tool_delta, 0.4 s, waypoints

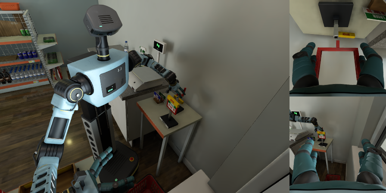R -64 471 227, 76 7 65, 65 -5 -76, 112, tips 19 -66 131, 19 66 131, -19 66 131, -19 -66 131. L 310 667 971, 45 82 36, -61 -2 79, 108, tips 19 62 131, 19 -62 132, -19 -65 130, -19 65 130. Base. Camera 865, 3 60 80, 100 -5 0

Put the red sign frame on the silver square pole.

L504496510502492500501t500500500i500500500m500538504r500463504 B500500500
